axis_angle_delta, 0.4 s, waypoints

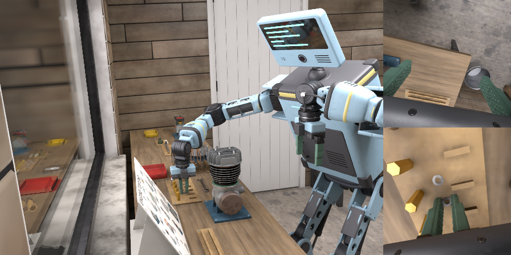R 543 -382 20, 0 0 -100, -94 34 0, 14. L 389 205 302, 0 -1 -100, 34 94 -1, 110. Base. Camera 1253 959 672, -49 -84 -23, -86 51 -6

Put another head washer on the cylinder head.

right position: 0.1 0.4 2.1; rotation: -0.14 0.98 -0.13 0.1; gripper: 0.0
left position: 0.0 0.0 0.0; rotation: -0.04 -0.99 0.17 0.9
base: 0.0 0.0 0.0
